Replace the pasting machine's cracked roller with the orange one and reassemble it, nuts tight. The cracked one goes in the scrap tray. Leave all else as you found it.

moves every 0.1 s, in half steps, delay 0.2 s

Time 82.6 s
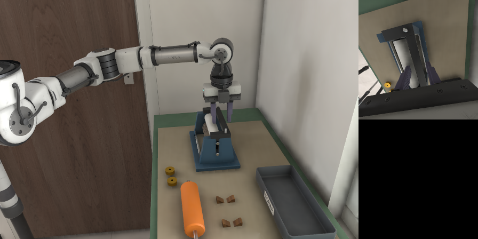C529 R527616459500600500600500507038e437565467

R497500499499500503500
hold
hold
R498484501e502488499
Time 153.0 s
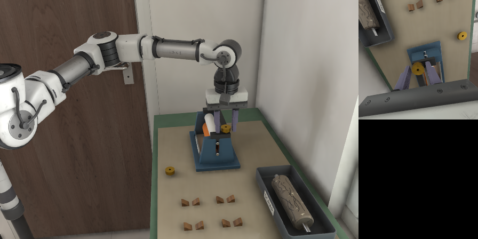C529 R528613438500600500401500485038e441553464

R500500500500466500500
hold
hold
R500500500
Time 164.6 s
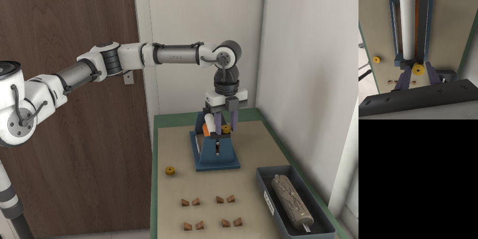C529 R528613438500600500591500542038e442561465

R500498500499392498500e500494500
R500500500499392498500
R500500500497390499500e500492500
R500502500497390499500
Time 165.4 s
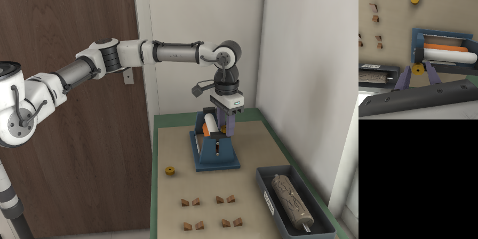C529 R528613438500600500452500588038e441557465

R500500500499392498500e496486500
R500500500497392499500
R500500500498390501500e499488498
R500500500498394501500
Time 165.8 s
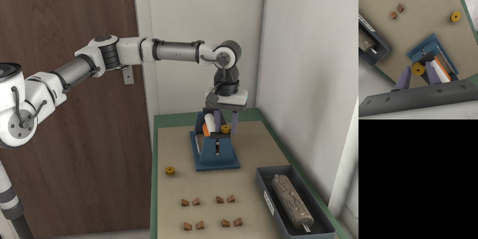C529 R528613438500600500403500525038e441555464

R500500500499414498500
R500500500499438498480e497488499
R500500500500466500500
hold
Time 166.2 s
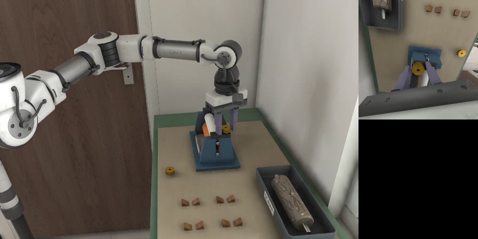C529 R528613438500600500412500453038e441553464

hold
hold
hold
hold
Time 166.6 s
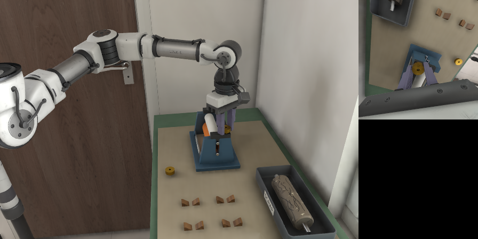C529 R528613438500600500420500440028e441552464

R500500500500514500500
R500500500500534500500
R500500500500566500500
R500500500500594500500e501510502
R500500500503608501500
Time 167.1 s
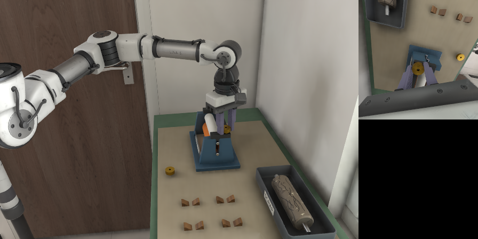C529 R528613438500600500410500456028e441553464

R500500500503610501500e503512501
R500500500503610501500e503512501
R500500500503610501500e498504501
R500500500503610501500
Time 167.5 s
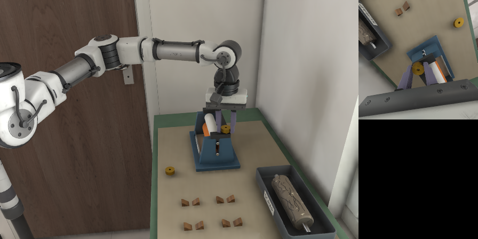C529 R528613438500600500406500533028e441555465

R498500501503610501500e500506500
R498500501503610501500
R498500501503610501500e503510501
R498502501503610501500e500502500
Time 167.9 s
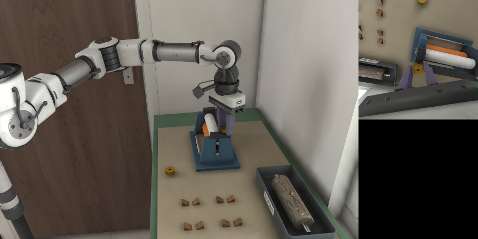C529 R528613438501600499460501592028e441557465

R498502501504610500500
R498502501504610500500
R498500501504612500500e500502500
R498500501504612500500
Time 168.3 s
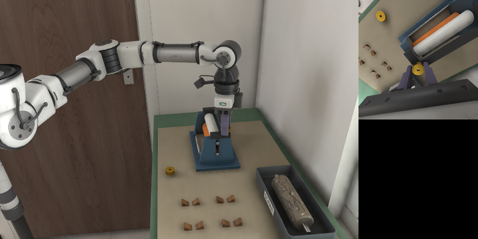C529 R528613438500600499540501592028e441559465

R498500501504610500500e500500500
R499500503504610500500
R501502502502606499500e500502500
R501500502502582499500
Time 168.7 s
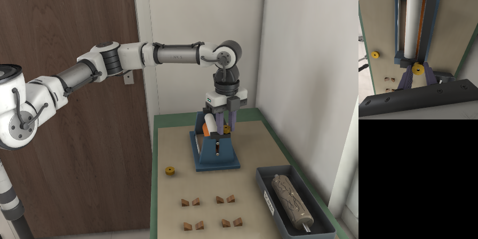C529 R528613438500600499594500533028e442561465

R501500502502556499500
R501500502502544499500
R501500502502542499500
R501500502502540499500
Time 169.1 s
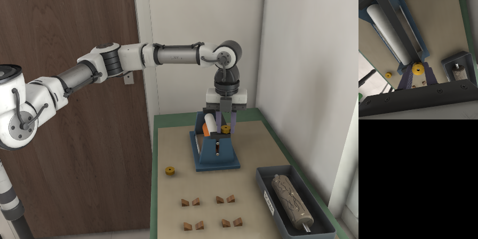C529 R528613438500600499598500478028e442561465

R501500502502540499500e496494502
R501500502502542499500
R501500502502540499500
R501500502502530499500
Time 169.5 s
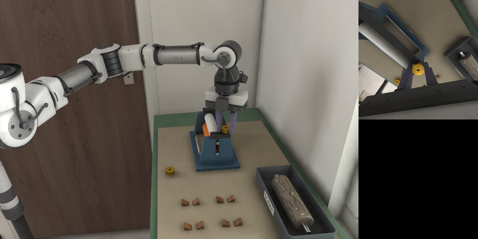C529 R528613438500600499586500450028e442562465

R500500500500498500500
hold
hold
R500500500500496500500
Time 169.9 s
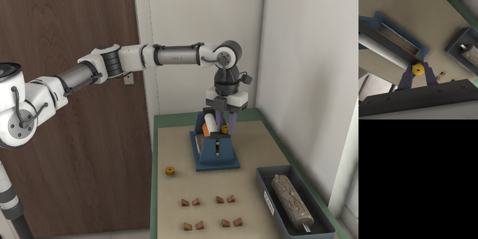C529 R528613438500600499580500440028e442562465

hold
R500500500500496500518
hold
hold
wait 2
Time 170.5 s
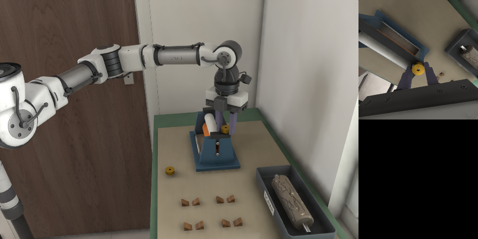C529 R528613438500600499581500441038e442562465

R500486500
R500468500
R485456495500494500500e486472503
R466454490500484500500
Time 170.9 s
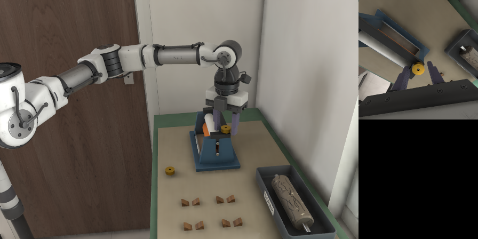C529 R528612438500600499581500442046e442562465

R445468488500474500500
R431488485500468500500
R426500483500466500500e442498521
R425500481498466501500e442492517
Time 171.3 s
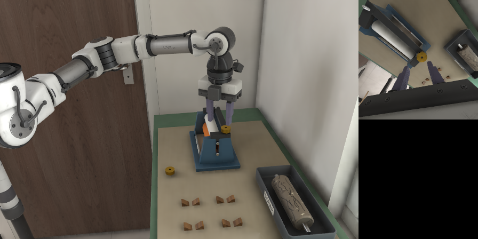C529 R521603436500600500587500451046e437557467

R425500481498466501500
R426502483499466503500
R426506483499464503500
R425516481498464501500e441498509
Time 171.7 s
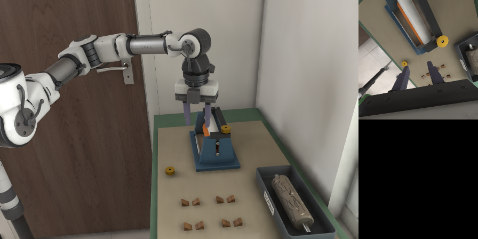C529 R505603432501600500597499475046e424556471

R432538482498470501500
R443564487500474500500
R465584493501484502500
R486588497499494503500
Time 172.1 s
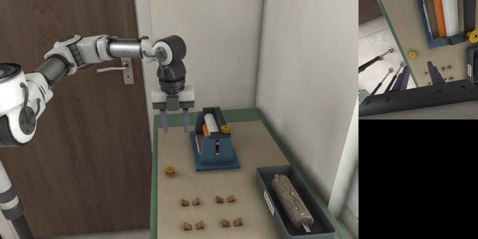C529 R489607429501600500600499500046e411557473

R497572499498498501500e498530501
R498548501e498520501
R498524501e498514501
Re500504500
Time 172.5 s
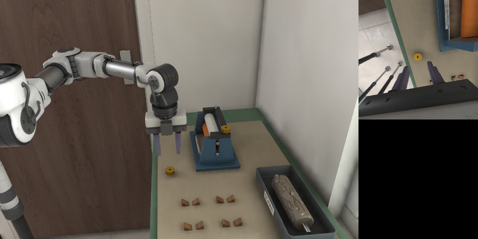C529 R485625427500600500600500508046e407566474

hold
hold
hold
hold
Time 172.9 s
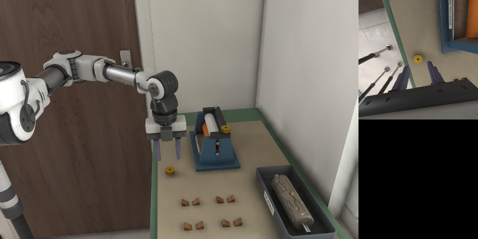C529 R485628427500600500600500508046e407567474

hold
R500514500500502500497
R501528502
R501540502500502500500
R499544503500504500500
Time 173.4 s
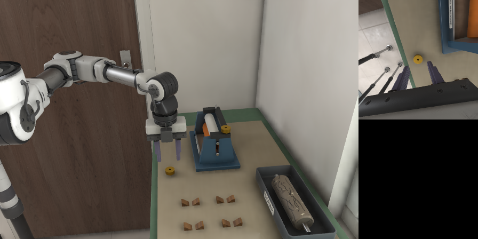C529 R484630427500600500600500507046e407568474

R499538503
R499532503
R501528502
R500522500
